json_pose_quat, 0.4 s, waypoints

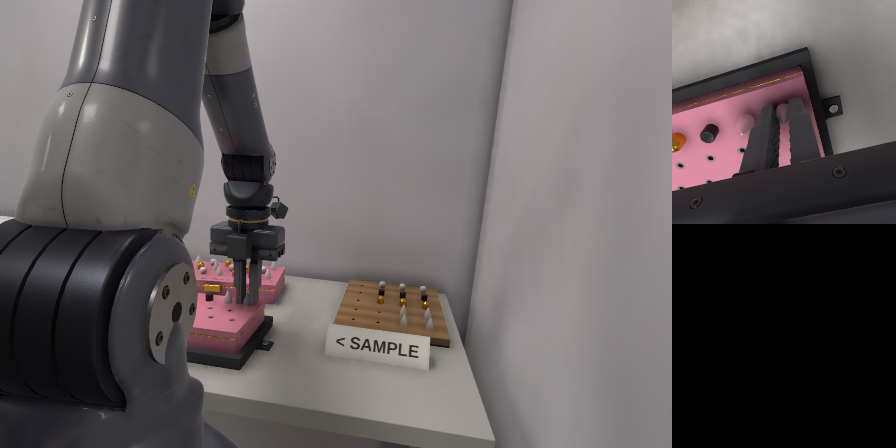R 373 174 925, 1 0 -100, 40 -92 0, 11. Base. Camera -51 -260 1174, 83 52 -19, 54 -84 6
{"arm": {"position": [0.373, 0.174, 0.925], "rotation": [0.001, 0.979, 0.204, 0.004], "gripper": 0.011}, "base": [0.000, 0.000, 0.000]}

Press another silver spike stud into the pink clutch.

{"arm": {"position": [0.373, 0.174, 0.926], "rotation": [-0.003, 0.979, 0.204, 0.004], "gripper": 0.021}}
